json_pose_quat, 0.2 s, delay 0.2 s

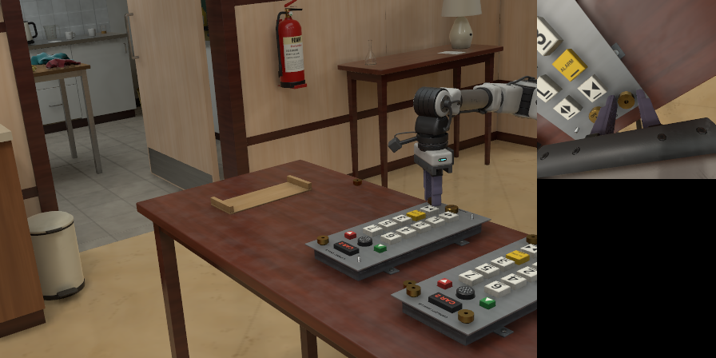R 560 -251 52, 0 0 -100, -17 -99 0, 32. Base. Camera 1336 1007 585, -28 -91 -30, -95 32 -8
{"arm": {"position": [0.560, -0.251, 0.052], "rotation": [0.001, -0.997, 0.083, 0.002], "gripper": 0.032}, "base": [0.000, 0.000, 0.000]}

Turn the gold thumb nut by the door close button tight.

{"arm": {"rotation": [0.002, -0.998, 0.070, 0.003], "gripper": 0.018}}
